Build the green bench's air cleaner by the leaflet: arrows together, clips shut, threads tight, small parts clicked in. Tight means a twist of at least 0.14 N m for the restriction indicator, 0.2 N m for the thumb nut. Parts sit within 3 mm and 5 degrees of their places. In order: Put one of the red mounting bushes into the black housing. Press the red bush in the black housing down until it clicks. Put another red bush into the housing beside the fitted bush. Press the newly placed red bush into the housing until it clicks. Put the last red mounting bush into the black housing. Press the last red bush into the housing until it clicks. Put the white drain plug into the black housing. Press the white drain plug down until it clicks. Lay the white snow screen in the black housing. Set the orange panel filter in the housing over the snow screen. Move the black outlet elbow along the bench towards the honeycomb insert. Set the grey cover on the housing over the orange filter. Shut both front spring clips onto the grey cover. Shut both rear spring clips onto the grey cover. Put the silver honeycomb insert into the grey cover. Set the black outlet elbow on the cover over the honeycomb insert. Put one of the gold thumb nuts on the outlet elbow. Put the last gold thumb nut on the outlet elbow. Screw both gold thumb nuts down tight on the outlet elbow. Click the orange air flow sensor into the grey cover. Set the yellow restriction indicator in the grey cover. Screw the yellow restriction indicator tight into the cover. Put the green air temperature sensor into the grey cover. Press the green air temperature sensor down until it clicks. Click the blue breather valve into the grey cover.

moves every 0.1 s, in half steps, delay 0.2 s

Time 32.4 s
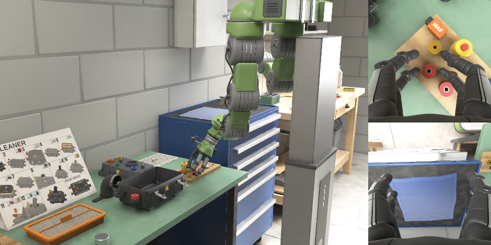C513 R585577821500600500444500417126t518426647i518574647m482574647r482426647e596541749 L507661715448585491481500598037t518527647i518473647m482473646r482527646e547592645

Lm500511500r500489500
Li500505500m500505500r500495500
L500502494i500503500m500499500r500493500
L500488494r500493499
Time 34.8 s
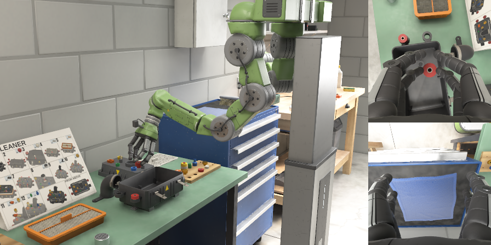C513 R584577821500600500444500417126t518426647i518574647m482574647r482426647e596541749 L448626640464586462427500568012t518514646i518486647m482481648r482521649e535588625

L453566439499486501500m500520492r500478492
L475564466499492501500m500521491r500478491
L490548484500496503500r500477491
L499526496500498503500m500522491r500476490
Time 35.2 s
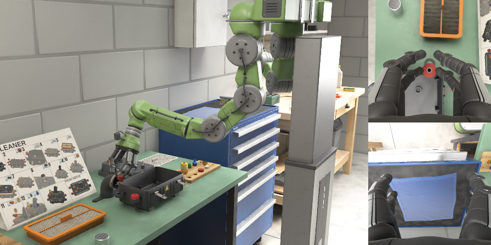C513 R584577821500600500444500417126t518426647i518574647m482574647r482426647e596541749 L434635623470585457419500558012t518514646i518486647m482481648r482520648e526589624

Lm500523490
Lm500524490r500475489
Lm500525489r500474489
Lr500473488
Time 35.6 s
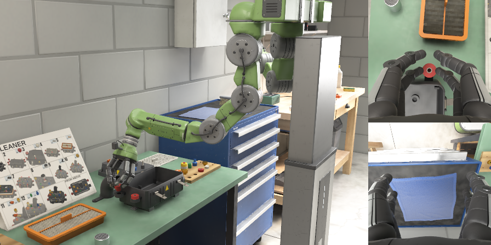C513 R584577821500600500444500417126t518426647i518574647m482574647r482426647e596541749 L433642621470585456417500556012t518514646i518486647m482481648r482519648e525590624

Lm500526488
L500502497m500527488r500472487
L503508500
L504512501m500528487r500471487
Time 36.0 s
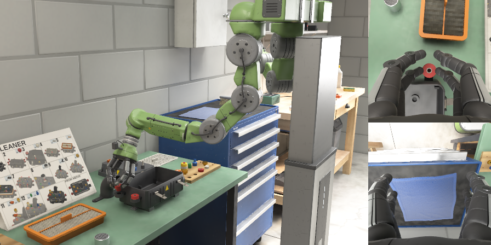C513 R584577821500600500444500417126t518426647i518574647m482574647r482426647e596541749 L433642621470585456417500556012t518514646i518486647m482481648r482519648e525590624

L503514500m500529486r500470486
L501514499m500530486
L501516499m500531486r500469486
L500516497m500531485r500469485
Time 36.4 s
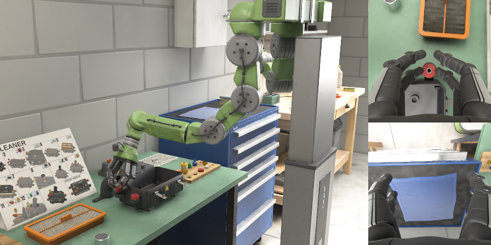C513 R584577821500600500444500417126t518426647i518574647m482574647r482426647e596541749 L433644622470585456417500556012t518514646i518486647m482481648r482519647e525591624

L500516497m500532484r500468485
L501510499m500533484
L501506499m500533484r500467484
Lm500534483r500466484
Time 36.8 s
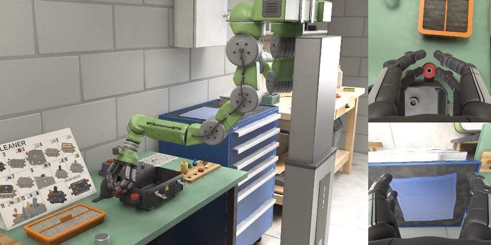C513 R584577821500600500444500417126t518426647i518574647m482574647r482426647e596541749 L433647622470585456417500556012t518514646i518486647m482481647r482519647e525591624

Lr500466483
Lm500535482r500465483
Lt500504500i500496500m500532483r500468483
L503504497t500509501i500491500m500527485r500473486
Lt500512500i500488500m500523486r500478487
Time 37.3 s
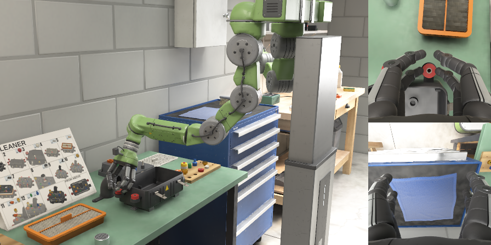C513 R585577821500600500444500417126t518426647i518574647m482574647r482426647e596541750 L433647622470585456417499556012t518514646i518486647m482481647r482518647e525591624

Lm500522487r500479488
Lm500520488r500480489
L503500500t500501500m500519490r500482490
L503496500m500518491r500483491
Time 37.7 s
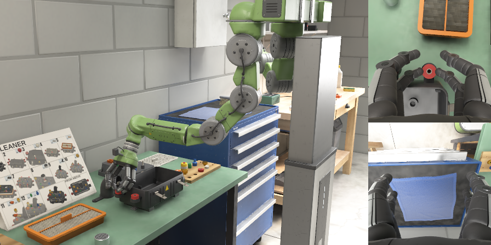C513 R584577821500600500444500417126t518426647i518574647m482574647r482426647e596541749 L433648622470585456417500556035t518526646i518475647m482481645r482519645e525591624

L503482500m500517493r500484493
L500468500506500497500m500516493r500485494
L487476501525500483500m500514494r500486495
L475494503548500466500m500513495r500488496
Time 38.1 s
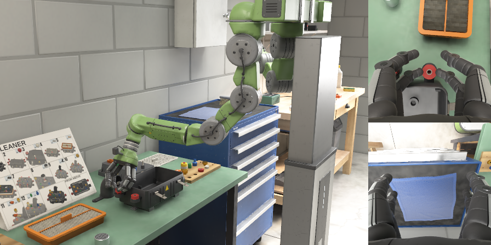C513 R584577821500600500444500417126t518426647i518574647m482574647r482426647e596541749 L433646622470585457417500556037t518527647i518473647m482481644r482519643e525591624

L465502501562500458500m500512496r500489497
L465504501561500459500m500511497r500490498
L477506500541500473500m500510498r500491499
L493512499m500509498r500492499
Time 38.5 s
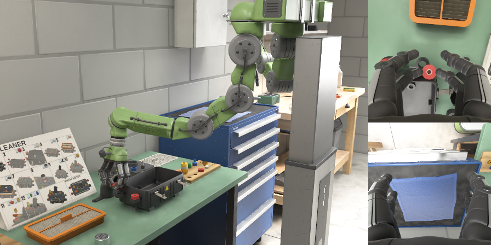C513 R585577821500600500444500417126t518426647i518574647m482574647r482426647e596541750 L428645624492599488417500556037t518526647i518473647m482480644r482520644e513586622

L507526496m500508499r500494499
L513534496m500506499r500495499
L511536494m500505499r500496499
L508534494m500503499r500497499
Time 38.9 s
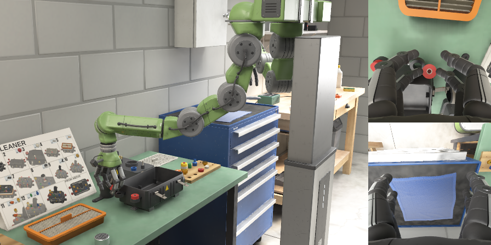C513 R584577821500600500444500417126t518426647i518574647m482574647r482426647e596541749 L427649624500600500417500556037t518526647i518473647m482480645r482520645e504582619

L504524493m500501500r500497499
Lm500497501r500503501
L503508497m500495502r500505501
Lm500493503r500506502
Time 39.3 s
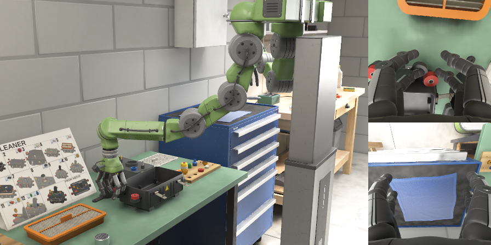C513 R585577821500600500444500417126t518426647i518574647m482574647r482426647e596541749 L428654623500600500417500556037t518526647i518473647m482484644r482519645e504583618

Lm500491503r500505501
Lm500489504r500504501
Lm500488504r500502500
Lm500487504
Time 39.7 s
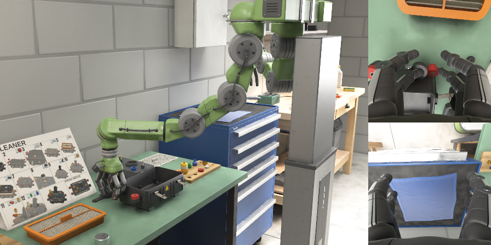C513 R584577821500600500444500417126t518426647i518574647m482574647r482426647e596541749 L428654623500600500417500556037t518526647i518473647m482482644r482525647e504583618

Lm500485504
Lm500484503
Lm500483503
Lm500482503
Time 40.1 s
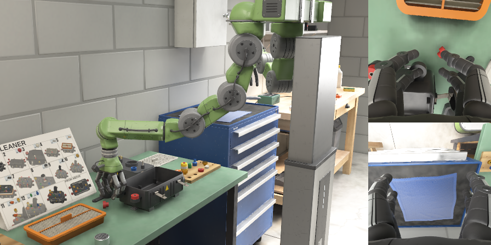C513 R584577821500600500444500417126t518426647i518574647m482574647r482426647e596541749 L427653623500600500417500556037t518526647i518473647m482481645r482526647e504583618

Lm500481503
L508506494m500480503
L508486494m500479503
L507464496500504500500m500478503
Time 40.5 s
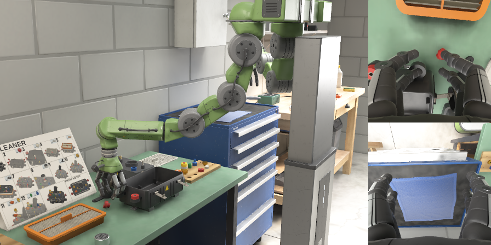C513 R584577821500600500444500417126t518426647i518574647m482574647r482426647e596541749 L427653623500600500417500556037t518526647i518473647m482479646r482526647e504583618

L496444499504522499500m500480502
L484432501507542496500
L469426506508560492500m500508499
L460432508508570489500m500514498
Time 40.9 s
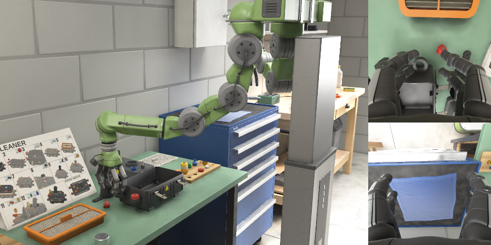C513 R584577821500600500444500417126t518426647i518574647m482574647r482426647e596541749 L427645623501600502423500564037t518526647i518473647m482459649r482526647e504582618

L455438511508572486500m500514498
L456444510507566487500
L463452508504550490500
L473462507503532494500
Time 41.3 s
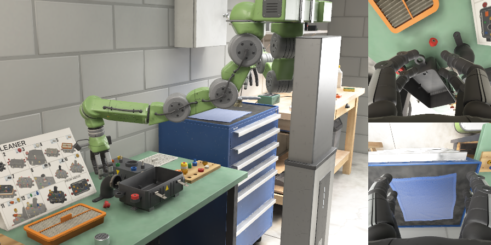C513 R584577821500600500444500417126t518426647i518574647m482574647r482426647e596541749 L419632626512599505462500592037t518526647i518473647m482471647r482526647e491569618

L487478504501516499500m500501500
hold
hold
hold
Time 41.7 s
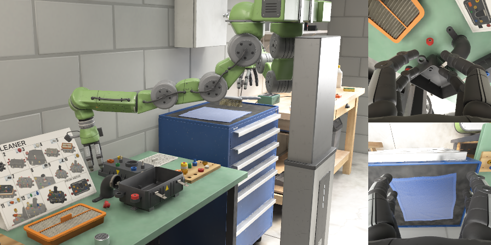C513 R584577821500600500444500417126t518426647i518574647m482574647r482426647e596541749 L414626627517599503482500598037t518526647i518473647m482473647r482526647e481557620

hold
R501508499e497510503 L501508499e496504501
R501522499e499524501 L501522499e496520501
R501538499e499540501 L503538500e496536501
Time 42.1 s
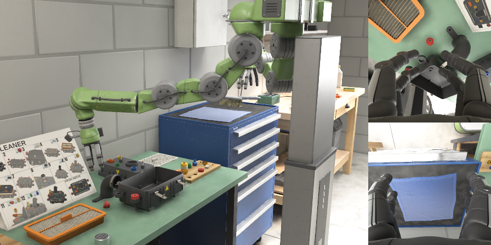C513 R584577821500600500444500417126t518426647i518574647m482574647r482426647e596541749 L414626627516599503481500598037t518526647i518473647m482473647r482526647e481557620

R501550499e499550501 L503548500e496544501
R501556499e499554501 L501554499e496548501
R501552499e499552501 L501550499e496548501
R503544497e499548501 L503546497e499546501
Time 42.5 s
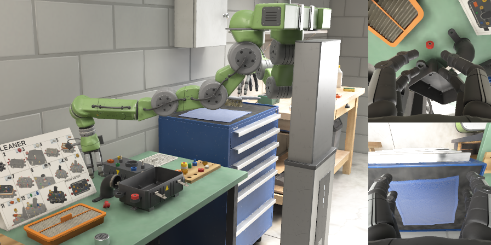C513 R584586821500600500444500417126t518426647i518574647m482574647r482426647e596548749 L414635627516599503481500598037t518526647i518473647m482473647r482526647e481564620

R503540497e499544501 L504540499e499542501
R503540497e499542501 L504540499e499540501
R501540499e499540501 L501538499e496538501
R501532499e497534503 L501532499e496538501
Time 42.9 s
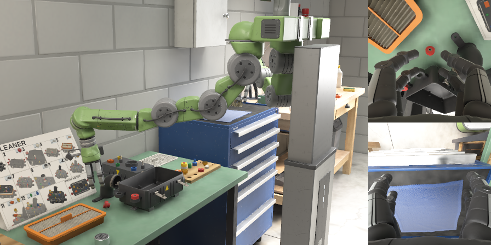C513 R584596821500600500444500417126t518426647i518574647m482574647r482426647e596558749 L414644627516599503481500598037t518526647i518473647m482473647r482526647e481574620

R500516497e497520503 L501516499e496528501
hold
hold
hold
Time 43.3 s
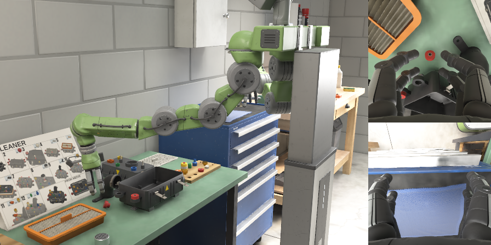C513 R584601821500600500444500417126t518426647i518574647m482574647r482426647e596565749 L414650627516599503481500598037t518526647i518473647m482473647r482526647e481581620

hold
L503512500
L503522500
L503524500
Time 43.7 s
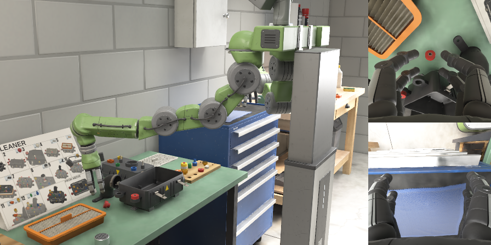C513 R584601821500600500444500417126t518426647i518574647m482574647r482426647e596565749 L414650627516599503481500598037t518526647i518473647m482473647r482526647e481582620

L503518500
L504510499
hold
hold
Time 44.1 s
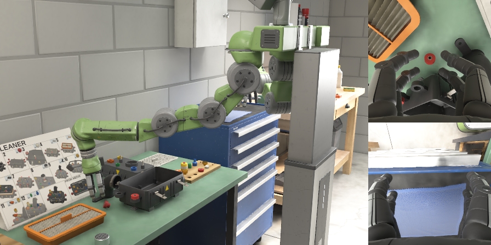C513 R584601821500600500444500417126t518426647i518574647m482574647r482426647e596565749 L414655627516599503481500598037t518526647i518473647m482473647r482526647e481583620

hold
hold
hold
L503500500
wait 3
L503518500
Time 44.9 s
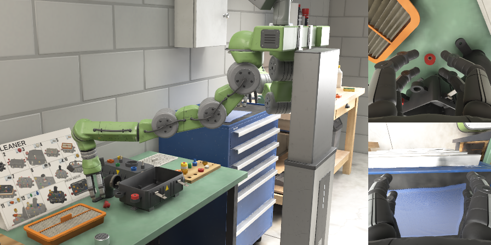C513 R584601821500600500444500417126t518426647i518574647m482574647r482426647e596565749 L414655627516599503481500598037t518526647i518473647m482473647r482526647e481583620

L504538501499500499500
L507550501
L508546500
L508534500
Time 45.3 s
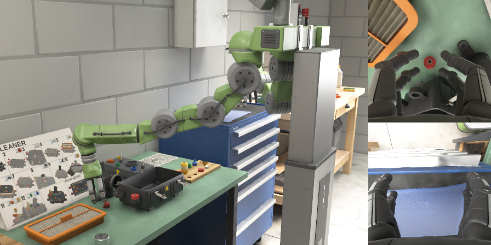C513 R584601821500600500444500417126t518426647i518574647m482574647r482426647e596565749 L415660628517598503482501598037t518526647i518473647m482473647r482526647e480584620

L506518500
hold
hold
hold
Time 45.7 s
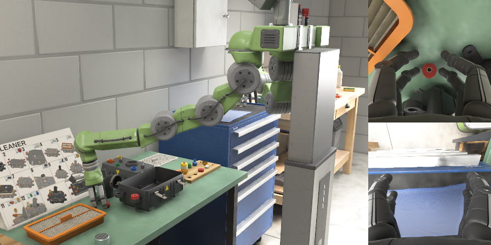C513 R584601821500600500444500417126t518426647i518574647m482574647r482426647e596565749 L416667628517598503482501598037t518526647i518473647m482473647r482526647e480586621

L503500497t500495500i500506500m500505500r500494500
L503502497t500489500i500512500m500511500r500489500
Lt500498499i500503499m500503499r500497499
Lt500491497i500514496m500514496r500486496
Lt500485494i500523490m500524490r500476490
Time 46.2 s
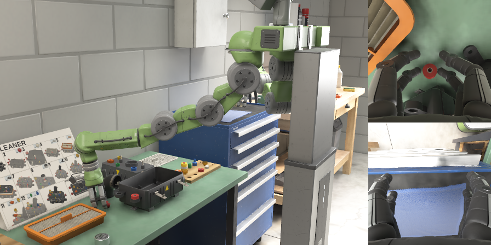C513 R584601821500600500444500417126t518426647i518574647m482574647r482426647e596565749 L415667628517599503481501598028t518522647i518478647m482478647r482522647e480586621

L503496500t500479491i500530485m500531485r500469485
L503478500i500521489
L503460494500498503500t500494497i500509496m500527488r500473488
L507454470499490504500t500501501i500499501m500517494r500483494
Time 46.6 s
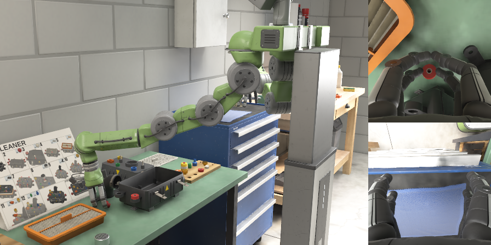C513 R584601821500600500444500417126t518426647i518574647m482574647r482426647e596565749 L416667628517599503481501598000t518508642i518497640m482481646r482518646e480586621

L516454439499478504500t500508503i500490504m500507498r500493498
L521450408497464508500t500510503i500486505m500503499r500497499
R501498499 L524446388496450513500t500505501i500493502m500508497r500492497
L527446377492440514500t500492496i500510495m500520492r500479491
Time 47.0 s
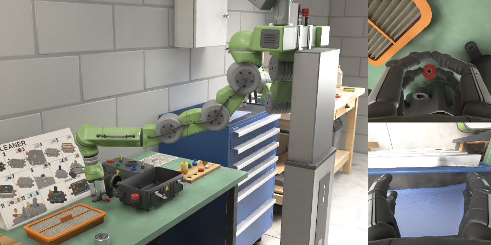C513 R584601821500600500444500417126t518426647i518574647m482574647r482426647e596565749 L417659622514599503474501597000t518511643i518495641m482481646r482519646e485589618

L528446376490434513500t500482492i500524487m500531485r500469484
L528450378487428513500i500521489r500469485
L528456381484426513500t500492496i500512494
L530464385482426510500t500498499i500503499m500522491r500478491
